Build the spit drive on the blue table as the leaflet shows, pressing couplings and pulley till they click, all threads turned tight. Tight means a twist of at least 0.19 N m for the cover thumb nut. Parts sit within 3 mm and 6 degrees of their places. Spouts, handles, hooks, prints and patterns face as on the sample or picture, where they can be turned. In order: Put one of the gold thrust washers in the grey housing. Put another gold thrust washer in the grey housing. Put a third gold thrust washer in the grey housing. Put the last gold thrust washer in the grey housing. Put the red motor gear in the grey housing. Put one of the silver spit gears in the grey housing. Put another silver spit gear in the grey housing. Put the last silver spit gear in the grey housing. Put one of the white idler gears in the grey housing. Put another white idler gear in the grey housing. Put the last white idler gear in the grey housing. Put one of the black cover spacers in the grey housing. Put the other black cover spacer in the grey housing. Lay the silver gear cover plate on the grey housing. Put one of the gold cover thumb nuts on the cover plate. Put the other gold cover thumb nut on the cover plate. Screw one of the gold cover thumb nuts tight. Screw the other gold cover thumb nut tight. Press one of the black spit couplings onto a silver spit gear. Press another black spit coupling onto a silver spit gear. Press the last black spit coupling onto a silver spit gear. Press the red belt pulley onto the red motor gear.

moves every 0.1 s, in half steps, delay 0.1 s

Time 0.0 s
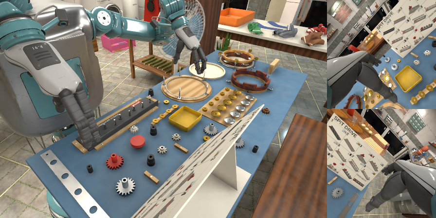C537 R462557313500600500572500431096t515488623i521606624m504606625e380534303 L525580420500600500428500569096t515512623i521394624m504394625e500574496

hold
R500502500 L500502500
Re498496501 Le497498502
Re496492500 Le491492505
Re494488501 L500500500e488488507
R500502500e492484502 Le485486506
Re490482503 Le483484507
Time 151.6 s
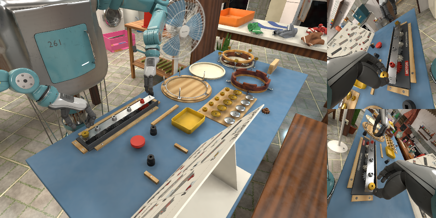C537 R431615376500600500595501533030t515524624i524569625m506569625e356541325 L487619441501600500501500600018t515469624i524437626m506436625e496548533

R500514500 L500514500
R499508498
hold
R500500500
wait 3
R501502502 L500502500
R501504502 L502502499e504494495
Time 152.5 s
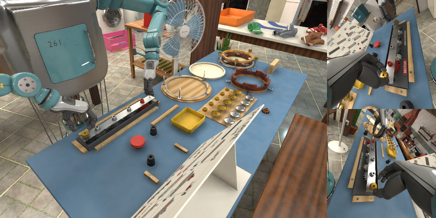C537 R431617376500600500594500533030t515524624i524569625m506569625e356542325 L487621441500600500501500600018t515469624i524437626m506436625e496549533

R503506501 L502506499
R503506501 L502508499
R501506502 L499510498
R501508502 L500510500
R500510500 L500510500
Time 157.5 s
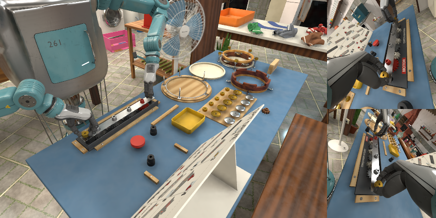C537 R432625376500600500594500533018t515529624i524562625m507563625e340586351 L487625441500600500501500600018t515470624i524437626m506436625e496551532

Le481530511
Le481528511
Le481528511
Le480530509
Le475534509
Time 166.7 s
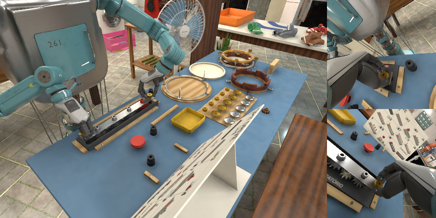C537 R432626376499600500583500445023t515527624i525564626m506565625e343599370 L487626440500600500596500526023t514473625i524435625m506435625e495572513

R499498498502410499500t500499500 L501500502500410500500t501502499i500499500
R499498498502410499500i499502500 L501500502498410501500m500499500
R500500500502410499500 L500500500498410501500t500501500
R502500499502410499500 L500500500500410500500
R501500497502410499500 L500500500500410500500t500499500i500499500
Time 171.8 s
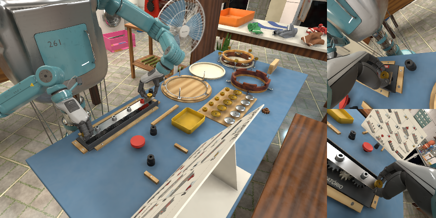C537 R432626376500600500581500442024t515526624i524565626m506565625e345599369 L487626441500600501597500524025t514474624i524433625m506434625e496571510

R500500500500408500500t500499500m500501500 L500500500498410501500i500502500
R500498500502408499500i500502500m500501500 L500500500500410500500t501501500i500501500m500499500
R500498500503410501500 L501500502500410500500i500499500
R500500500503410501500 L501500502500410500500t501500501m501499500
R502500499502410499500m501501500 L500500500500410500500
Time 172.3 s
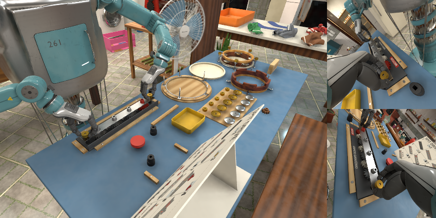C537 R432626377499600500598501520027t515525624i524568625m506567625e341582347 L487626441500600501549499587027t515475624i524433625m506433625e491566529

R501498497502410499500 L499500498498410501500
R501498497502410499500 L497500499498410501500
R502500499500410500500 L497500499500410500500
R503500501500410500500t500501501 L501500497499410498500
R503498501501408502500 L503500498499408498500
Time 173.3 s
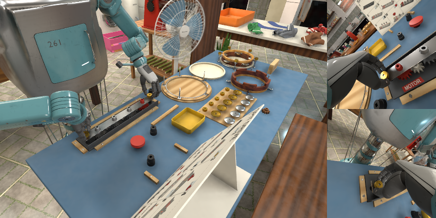C537 R432625376500600501473500596027t515526625i524568625m507568625e373573339 L487625441500600499410500544026t515474625i524433625m507432625e465593524

R500500500498432501500m500495500 L500502500502430499500t500494500i500504500
R500500500500452500500t500501500i500494500m500495500 L497502499503452501500t500499500m500505500
Rt500500499i500494500m500495500 L499502498503478501500i500504501m500505500
R501500502500500500500i500494500m500501500 L499502498502500499500t501495499i500501500m500502499
R500500500499520498500t500512497i499497499m500497499 L498500501500520500500t502484495i499505498m499506497
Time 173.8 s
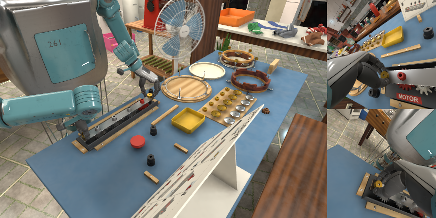C537 R432625377500600500442499581021t515526625i524561626m507563626e382572341 L487626441500600500400500509020t514472625i524437626m507438626e458600513

R502500499499542498500t502523494i498493497m499493497 L498500501500542500500t503476493i498508497m499509496
R502502499500570500500t503527491i498490495m499489495 L502500499500570500500t502479493m499510496
R500500500500592500500t503522493i498490496m499491496 L502500499500592500500t501479493i498509497m500510496e573424587
R499500503500600500500t503523492i498489496m500491496 L502500499500602500500t501476491i499510496m500511495
R501500502500600500500t503525491i498488496m500490496 L502500499500602500500t502474490i499512496m500512495
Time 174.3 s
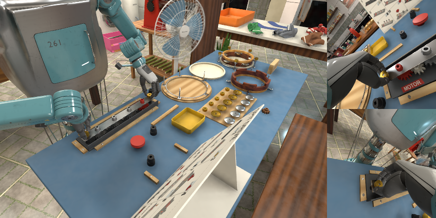C537 R432626376500600499502501600017t515530624i524561625m506562625e366575339 L487626441501600501426500568017t515469624i523437625m506438625e471586530

R500500500500600500500t504528489i498486495m500489495 L500500500499602503500t502472489m500512494
R500500500502600499500t504529489m499488495 L499500498499600503500
R500500500502596499500i497486495 L499500498499596503500
R498500501500594500500 L499498498498594501500
R500500500500596500500 L499500498498596501500e551454469
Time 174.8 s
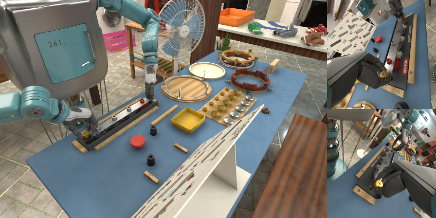C537 R432626376500600499579501562016t514531624i525561625m506562625e346576340 L487626441500600501506499600016t515469624i524438625m506438625e488564535

R500500500500600500500 L500500500498598501500
R500500500502602499500 L500500500500600500500
R500500500500602500500 L497500499501602502500
R500500500500602500500 L497498499501604502500
R500500500500604500500t506528489i497485494m500487494 L497498499501604502500e525522414
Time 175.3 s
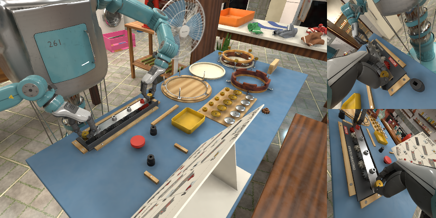C537 R432625376500600500597500476016t514531624i524561625m506562625e341589355 L488626441500600500582500558016t515469624i525437625m507438625e496566520

R500500500498604501500 L497500499500604500500
R500500500499598503500 L497498499502598499500
R500500500499578503500 L498498501502578499500
R498500501498556501500 L498498501502556499500
R498500501498530501500 L498498501502530499500
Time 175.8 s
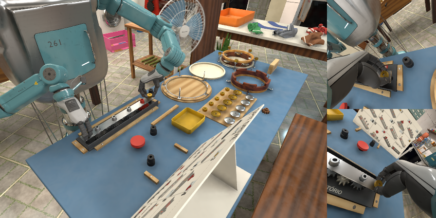C537 R432625376501600500554500416016t515531624i525561625m506562625e352603377 L488626440500600499599500486016t515469624i525437625m507438625e500568502

hold
hold
Rt504520493i497489496m500491496 L498498501500502500500t501481493i498509497m499509496
Rt501506499i499497499m500497499 L498500501t500494498i499503499m500503499
R500500500500488500500t500499500i500501500m500501500 L498500501500488500500t500501500i500499500m500499500
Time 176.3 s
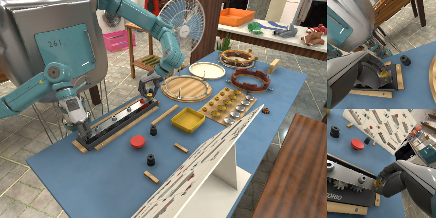C537 R432625376500600500550500414017t516530625i524562625m507562625e353603378 L487626440500600500598500481017t515470624i524437625m506437625e500569500

R500502500500468500500t500499500i500501500m500501500 L498500501500468500500t500501500i500498500m500498500
R501502502500442500500t500499500i500501500m500502500e461474439 L498500501500442500500t500501500i500498500m500498500
R501500502500422500500t500498500i500502500m500502500 L500500500500422500500t501501500i500497500m500498500
R500500500501412502500t499496500i500504500m500504500 L500500500500412500500t501502500m500497500
R499500498502410499500t499497499m500504500 L501500502500410500500i500499500e484478578
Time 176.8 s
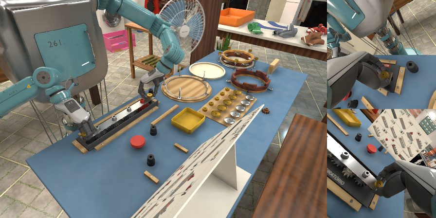C537 R432626376499600499588500452024t516526625i525565626m506566625e344596363 L487626440501600500594499534024t515473624i525433625m506434625e498568513

R500500500502410499500i499502500m500502500 L501500502498410501500
R500498500502410499500t500500499 L500500500498410501500
R500498500502410499500t500501500 L500500500500408500500i500499500
R499500498502410499500 L500500500500410500500i499499500
R501500497501410502500 L498500501498412501500
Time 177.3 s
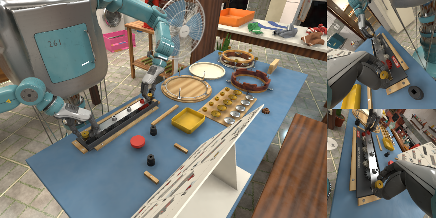C537 R432626377500600500597500523028t515525624i524568626m506568625e340582347 L487626441501600501546499589026t515474624i525433625m506433625e494562528

R502498499501412502500 L498500501498414501500e470510536
R503498501502412499500 L499500498500412500500
R501500502502410499500 L499500498500410500500
R500500500502410499500 L502498499499408498500
R500498500500410500500 L504500500499408498500
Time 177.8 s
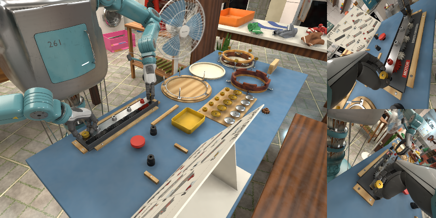C537 R432626376500600500544500590027t515526624i524568626m506568625e355573337 L487626441499600501462499592026t515474624i524432625m506433625e484569535

R501498502500410500500 L504500500499408498500
R501500502500408500500 L502500499500408500500
R500500500500410500500 L500500500502408499500
R502500499500412500500t500501500i500497500m500498500 L500500500502410499500t500498500i500501500m500501500
R500500500500426500500t500504500i500494500m500495500 L498502501502424499500t500495500i500504500m500504500
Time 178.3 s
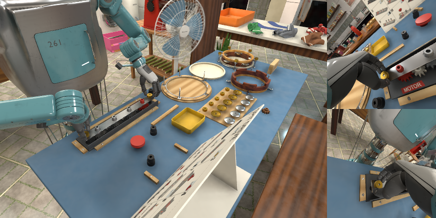C537 R432626376501600500465500594026t515526624i524567626m506568625e376572339 L487626441500600499406500535026t515474624i524433625m506433625e468592522

R500500500498444501500i500494500 L499502498502444499500t500495500
R500500500498468501500t500504500i500494500m500495500 L499502498503468501500t499500500i500504500m500504500
Rt500499500m500495500 Lt500501500i500499500m500504500
R500500500500512500500t500509498i499495498m500496498 L500500500500512500500t501494499i500501500m500502500
R500500500500532500500t501520494i498490496m499493496 L500500500500532500500t502482495i499506498m500505497
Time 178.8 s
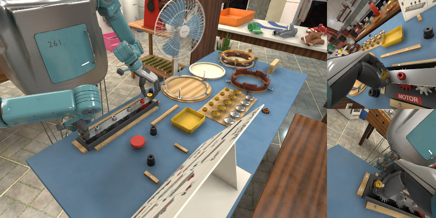C537 R432625376500600500443500582019t516527624i524561626m507562626e382572341 L487626441500600500401500511021t514472625i524435625m506437626e464598514

R500502500500560500500t502530489i497486494m499489494 L500502500500560500500t503478493i499510497m500508496e544452560
R501500502500586500500t504528489 L502500499500586500500t501483495i499508498m500507497
R501500502500598500500t504528489i498486495m500488495 L502500499500600500500t502481494i499508498m500508497
R501500502500600500500 L500500500500602500500t502478492i498509497m499509496
R500500500500600500500 L499500498498602501500t502475491i498510497m499510496
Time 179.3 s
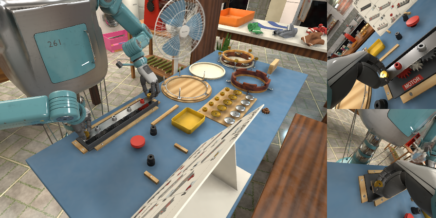C537 R432626376500600499513501599016t514530624i525560625m506562624e364574338 L487626441500600501434500575017t515469624i524437625m506438625e478579532

R500500500502600499500e413494497 L499500498499602503500t502473489i498512496m499511495
R500500500502598499500 L500500500499598503500
R500500500500594500500 L500500500498594501500
R500500500500592500500 L502500499498590501500
R500500500500590500500 L501498497498588501500
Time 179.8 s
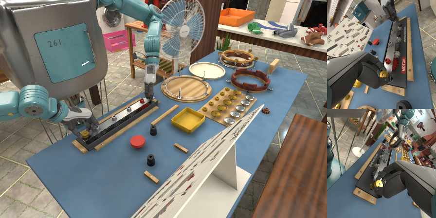C537 R432626376499600500584501554016t514530624i525560625m507562625e345574339 L487626441500600501515499599016t515468624i524437625m505438624e491561534

R500500500500590500500 L499500498500590500500
R500502500500596500500t506527490i496485495 L499500498500596500500
R500502500500600500500 L499498498501602502500
R500500500500602500500 L497498499501604502500
R500502500498602501500 L497500499500604500500
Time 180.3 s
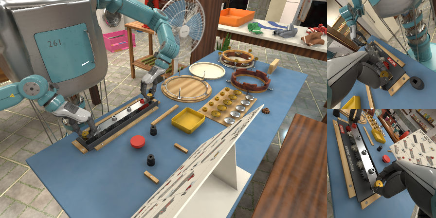C537 R432625376500600501596500471016t515530624i524561626m507562625e342589354 L488626441500600500585500553016t515468624i524437625m505438624e497566519

R500502500498604501500 L497498499500602500500e523516411
R498500501499594503500 L497498499502592499500
R498500501499572503500 L497498499503574501500e515498434
R498500501499548503500 L496498500502550499500
L496498500502524499500
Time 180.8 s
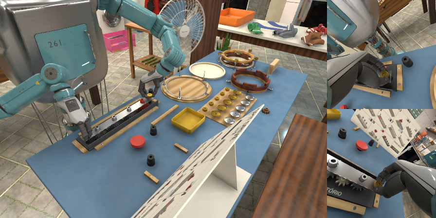C537 R432625376501600500556500417016t515530624i524561626m507562625e352601372 L488626440500600499599500488016t515468624i524437625m505438624e501567503

hold
R498500501500500500500
hold
Lt501475490
Rt504522492i497487495m499490496 Lt501479492i498510496m500509496
R498502501501502502500t501509498i499495499m500496499 L497498502500502500500t500492498i499504499m500504499
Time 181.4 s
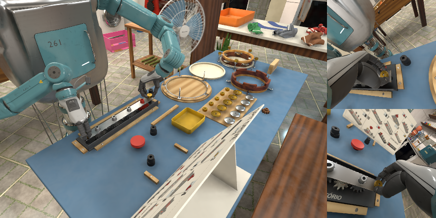C537 R432625376500600500551500414016t516530624i524561626m506562625e354602375 L488626440500600500598500482016t515468624i524437625m505438624e501567500

Rt500499500i500501500m500501500 L497500502t500501500i500499500m500499500
R498502501500488500500t500499500i500501500 L498500501502490499500t500501500
R499502503500470500500t500498500i500501500m500502500 L498500501502472499500t500501500i500498500m500498500
R500502500500446500500t500498500i500502500m500502500 L498500501500444500500t500501500i500497500m500497500
R500500500500424500500t500496500i500505499m500504500 L498500501500422500500t500502500i500497500m500497500
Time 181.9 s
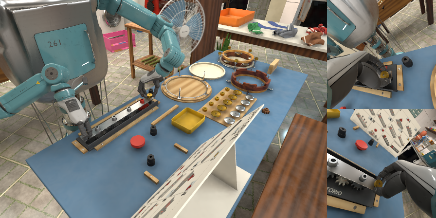C537 R432626376500600500567500426022t516528624i525564626m506565625e350600370 L487626440500600500600500502022t515472624i524434625m505435625e500567505

R500498500500412500500i499506499m500505500 L501500502500412500500t501501499m500499500
R500498500502410499500t499499500i499503499m500502500e459434408 L500500500500410500500i500499500
R500498500502410499500 L500500500500410500500t500501500e483472576
R500500500502410499500i500499500 L500500500498410501500m501499500
R502500499502410499500 L501500502498410501500
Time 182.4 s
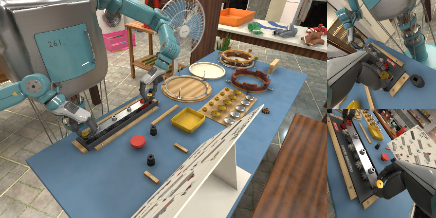C537 R432626377500600499600500497028t515525624i524569625m506568625e341584349 L487626440500600501568499574026t515474624i524432625m505434625e496562524

R501500497502410499500 L501502502500410500500
R501498497502410499500 L500500500500410500500e475494544
R501498497500410500500 L497500499498410501500m500499500e463520537
R502498499500410500500 L497500499498410501500
R503498501503408501500 L500500500500410500500e455552514
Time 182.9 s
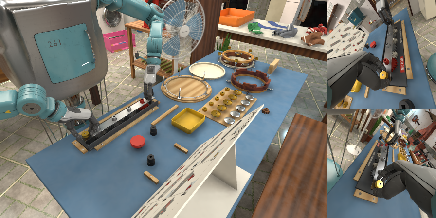C537 R432626376500600499571501571028t515525624i524568625m506568625e349572337 L487626441499600501493499600027t515475624i524432625m506432625e488563535

R503498501503408501500 L503498498499408498500
R500500500500408500500 L504500500499408498500
R498500501500410500500 L503500501499408498500
R501500502500410500500 L502500499502408499500
R503500501500410500500 L502500499502408499500
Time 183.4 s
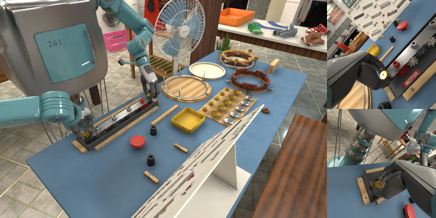C537 R432626376500600500504500600028t515525624i524568625m506568625e364571336 L487626441500600499428500569027t515475624i524432625m506432625e477579533

R500500500500412500500t500502500i500498500m500498500 L500500500502410499500t500498500i500502500m500501500e442582418
R500498500500426500500t500505500i500495500m500495500 L498502501502424499500t500495500i500504500m500504500
R500498500500444500500i500495500 L497502499502444499500
R500500500500468500500t500499500i500495500m500495500 L499502498503468501500t500498500i500504500m500504500
Rt500499500i500495500m500498500 Lt500501500m500504500
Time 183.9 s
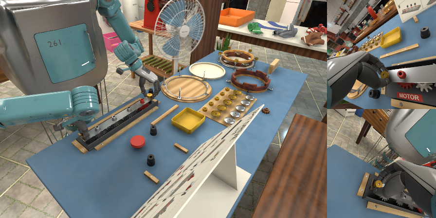C537 R432626376500600501441500581021t515527625i524563626m506563625e382570340 L487626441500600500400500509021t515472624i524436625m506436625e463598514

R501502502498512501500i500494500m500501500 L499500498500512500500i499500500m500504500
R500502500498532501500t500507499i499498499m500498499 L499500498500532500500t501494499i499502500m500501500
R500500500500560500500t501518495i498494497m500493497 L500502500500562500500t502484496i499507498m500505498
R500500500499586498500t503527491i498489495m499488495 L500502500500586500500t502478493i499510497m500508496e561428583
R500500500500598500500t503521494i498491497m499491497 L500500500500598500500t502479493i498510497m500509496
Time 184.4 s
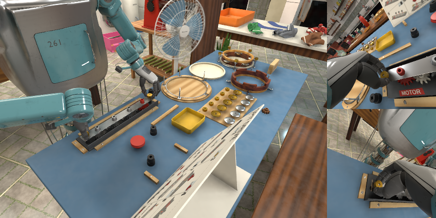C537 R432626376500600499477501597017t514529624i524561625m506562625e373572338 L487626441500600500411500546017t516470624i524438625m506438625e470590525

R500500500500600500500t503521493i498490497m500490496 L500500500500602500500t502477492i498511497m500510496
R500500500500600500500t504524491i498489496 L499500498498602501500t502475491i498512496m499511495
R500500500500600500500t504525491i498487496m500489495 L499500498499602503500t502473490i498513495
R500500500502598499500t504528489i497486495m499487494 L498500501501598502500
R500500500502594499500 L500498500498594501500
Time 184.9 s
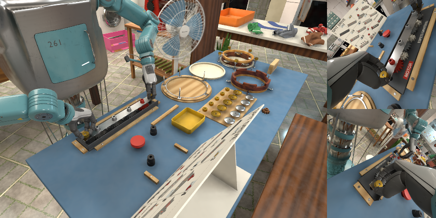C537 R432626376499600500562501578016t515530624i524561625m506561625e351572337 L487626441500600501483499598016t515469624i524438625m505438625e487566536

R498500501500592500500 L500498500498590501500
R500500500500590500500 L500500500498588501500
R500500500500590500500 L500500500500590500500
R498500501500596500500 L499498498500596500500
R500500500500600500500 L499498498501602502500
